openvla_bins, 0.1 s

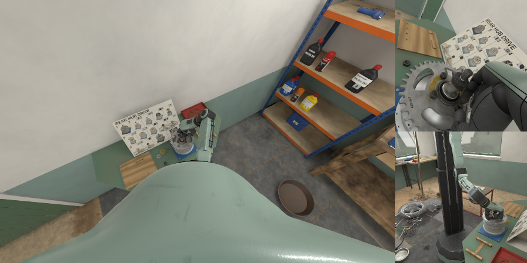R -81 23 991, -8 51 85, -99 -16 1, 4, tips 22 39 129, 24 74 131, 7 52 89, -13 48 80. Base. Head -3 58. Camera 992, 0 -53 -85

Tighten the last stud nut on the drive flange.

128 128 128 128 128 128 10 128 128 128 128 128 128 128 128 128 128 128 128 128 128 128 128 128
